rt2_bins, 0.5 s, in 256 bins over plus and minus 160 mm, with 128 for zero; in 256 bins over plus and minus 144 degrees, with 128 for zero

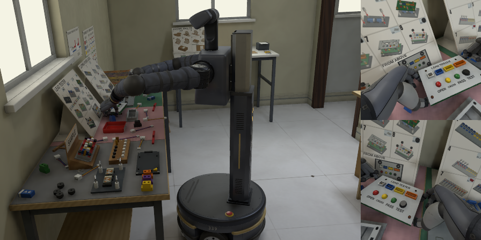R 614 -15 23, -8 41 -91, 99 16 -1, 30, tips 15 16 125, 15 78 125, 6 43 75, -10 40 66, -22 39 60. L 587 157 22, 5 -41 -91, -99 -14 1, 30, tips 15 -16 125, 15 -77 125, 6 -44 74, -10 -40 66, -22 -39 60. Base. Camera -310 1802 659, 27 -90 -35, -96 -28 -4

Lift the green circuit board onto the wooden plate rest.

0 128 128 122 128 128 128 176 128 129 127 128 128 128 128 128 128 128 128 128 128 128 128 128 128 122 128 128 128 177 128 128 128 127 127 128 128 128 128 128 128 128 128 128 128 128 128 128
